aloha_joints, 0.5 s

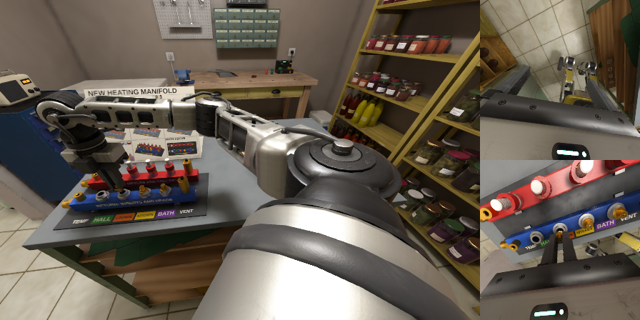R joints 83 33 -77 78 -98 98 106, 530 -187 99, 0 0 -100, -88 -47 0, 11. L joints -7 128 38 115 136 -95 43, 305 264 318, 0 0 -100, 0 -100 0, 110. Torso joints 381. Base. Head -62 38. Camera 81 -76 427, 37 -69 -62, -88 -47 0
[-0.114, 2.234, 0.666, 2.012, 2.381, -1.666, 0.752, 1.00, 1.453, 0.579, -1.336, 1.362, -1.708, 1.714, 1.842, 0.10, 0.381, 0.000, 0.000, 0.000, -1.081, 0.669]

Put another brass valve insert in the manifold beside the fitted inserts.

[-0.117, 2.236, 0.666, 2.010, 2.380, -1.665, 0.751, 1.00, 1.416, 0.581, -1.346, 1.352, -1.723, 1.675, 1.830, 0.07, 0.381, 0.000, 0.000, 0.000, -1.081, 0.669]
